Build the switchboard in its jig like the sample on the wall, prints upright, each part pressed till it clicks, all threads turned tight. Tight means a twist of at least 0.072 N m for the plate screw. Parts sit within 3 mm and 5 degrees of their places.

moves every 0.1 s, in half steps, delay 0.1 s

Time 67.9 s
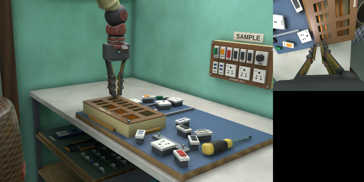C515 R482575538500600500421500438015e430433482

R494496491501382498500
R496496491501380498500
R496496491501388498500
R499498494500428500500
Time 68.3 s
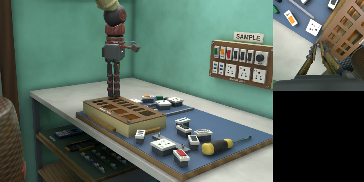C515 R481575537500600500482500402015e429432481

R498500496500470500500
R499500497
hold
hold
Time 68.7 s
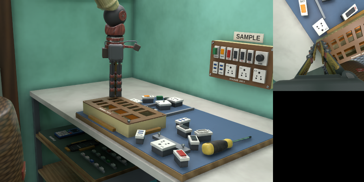C515 R481575537500600501515501401015e429432481

hold
R499498497500502500485
hold
hold
hold
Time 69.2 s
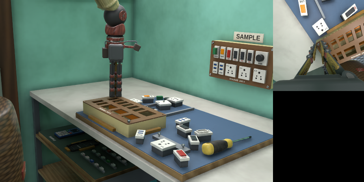C515 R482575537500600500514500401015e430432481

hold
hold
hold
hold
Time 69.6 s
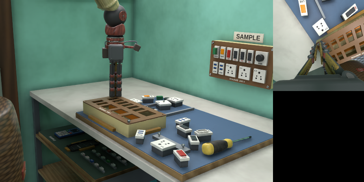C515 R481576537500600500514500401008e429432481

hold
hold
R498498496500504500500
R499498497500530500500
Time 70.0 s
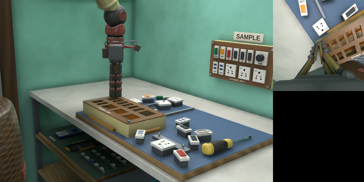C515 R481576537500600501514501401007e430432481

R498498499500558500500
R500498500500576500500
R500498500500578500500
R500498500500580500500
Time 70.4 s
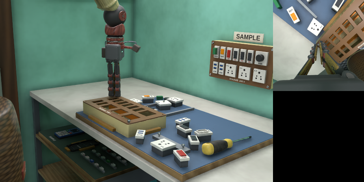C515 R482576538500600500475501403007e429432482

R500498500500580500500
R503498499501580503500
R503498499501578503500
R503498499502580501500
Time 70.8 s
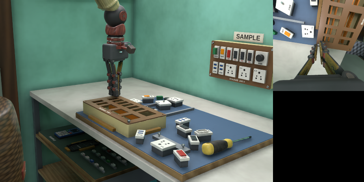C515 R482576539499600500424500435007e430433482

R504498498500580500500
R504498498500580500500
R504498498500580500500
R503498495500578500500
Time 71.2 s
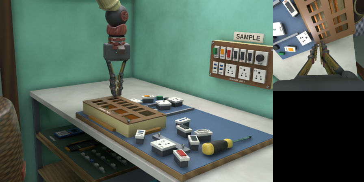C515 R483576539500600500403500478007e430433482

R503498495500578500500
R503498495500580500500
R504496493500580500500
R504496493500580500500
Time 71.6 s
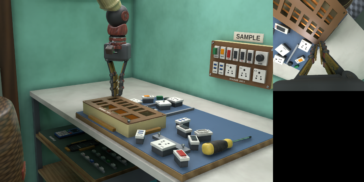C515 R484576539500600500407500538007e431433483

R503496492500580500500
R503496492500580500500
R503496492500578500500
R501496491500578500500
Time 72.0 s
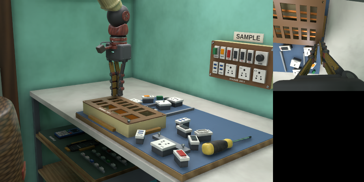C515 R484576538500600500435500576007e431433482

R501496491500580500500
R501496491502580501500
R501496491502580501500
R499496490502580501500
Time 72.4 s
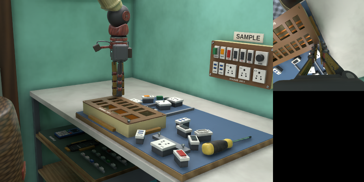C515 R485576538500600501484499599007e431433482

R499496490499580502500
R499496490499578502500
R496496491499578502500
R496496491500580500500
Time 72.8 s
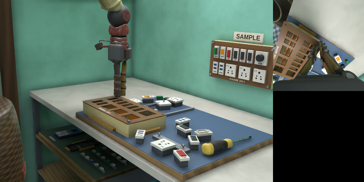C515 R485576537500600500537500593007e431433481

R496496491500580500500
R496496491502580501500
R495496492502580501500
R495496492500580500500
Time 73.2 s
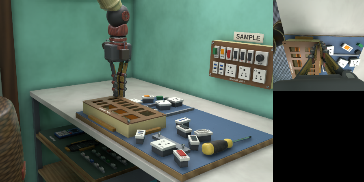C515 R484576536500600501580500560007e431433481

R494496494499576502500
R494496494500560500500
R495498497500542500500
R498496499500498500500
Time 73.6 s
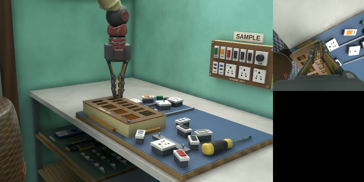C515 R484576535500600500598500518007e430432481

hold
hold
hold
hold
R497496501500518500500
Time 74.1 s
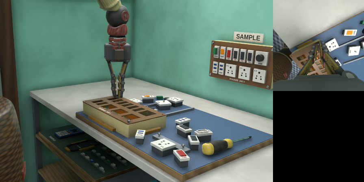C515 R484576535500600500598500522007e431433481

R496496500500538500500
R496496500500548500500
R496496500503548499500
R496496500503548499500
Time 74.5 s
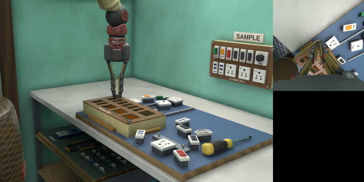C515 R483576535500600500600500502007e430433481

R496496500500546500500
R496496500500530500500
R498496499
hold
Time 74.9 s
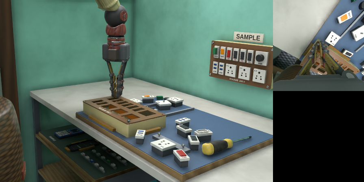C515 R483576535500600500596499473007e430432481

hold
R500496500502500501510
R500496500502500501508
hold
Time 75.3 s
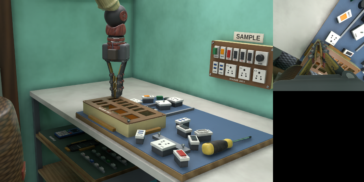C515 R483576535500600500596500473007e430432481

hold
hold
R498498496500500500500
R498488496
